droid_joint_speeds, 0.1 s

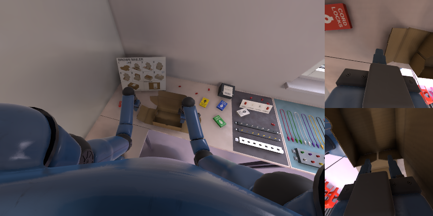R joints -18 12 90 0 -101 -66, 486 -82 81, 0 -1 -100, 99 -10 0, 50. L joints 11 13 87 1 -99 -16, 509 300 73, 1 -1 -100, -8 -100 1, 0. Torso joints 712. Base. Camera 95 12 872, 50 8 -86, 17 -99 0

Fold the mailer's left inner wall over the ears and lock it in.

[0.00, 0.00, 0.00, 0.00, 0.00, 0.00, 0.46, 0.01, 0.02, -0.48, 0.00, 0.46, -0.01, 1.00, 0.000, 0.000, 0.000, 0.00]
